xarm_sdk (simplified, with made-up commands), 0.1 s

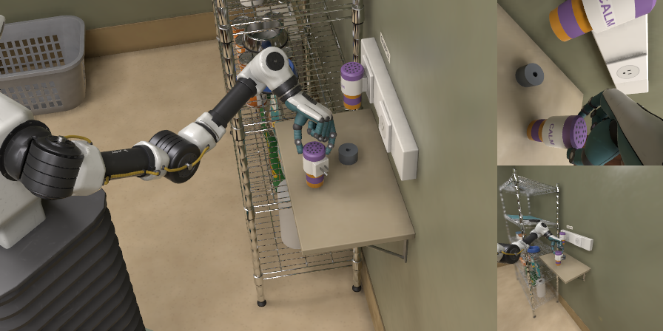R 567 -381 115, -42 -26 -87, 49 -87 2, 32, tips 11 13 124, 16 75 125, 6 45 62, -10 43 56, -22 42 51. Base. Camera -526 -1239 1457, 50 50 -70, 63 -77 -9
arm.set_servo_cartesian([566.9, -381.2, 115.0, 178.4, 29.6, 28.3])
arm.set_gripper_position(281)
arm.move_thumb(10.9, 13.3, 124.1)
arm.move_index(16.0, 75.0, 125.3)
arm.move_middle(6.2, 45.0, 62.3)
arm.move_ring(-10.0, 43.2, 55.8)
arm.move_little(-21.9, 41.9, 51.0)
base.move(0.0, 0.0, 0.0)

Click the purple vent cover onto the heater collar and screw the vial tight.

arm.set_servo_cartesian([566.2, -380.4, 115.1, 178.5, 29.6, 48.9])
arm.set_gripper_position(149)
arm.move_thumb(12.9, 39.2, 119.2)
arm.move_index(18.4, 50.8, 119.3)
arm.move_middle(6.2, 44.5, 62.6)
arm.move_ring(-10.3, 42.5, 55.9)
arm.move_little(-21.6, 41.9, 51.2)
base.move(0.1, -0.2, 0.0)
